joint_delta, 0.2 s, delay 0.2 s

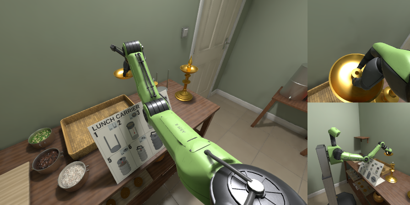R joints 68 11 63 -87 44, 766 -266 315, 31 31 -90, 72 -70 1, 12, tips 14 28 124, 15 65 125, 7 45 63, -10 42 56. Torso joints 696. Base. Head -33 40. Camera 123 -47 641, 64 -42 -64, -55 -84 0

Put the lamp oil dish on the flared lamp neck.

R451575613423556488t503520493i504479493m500500500r500500500
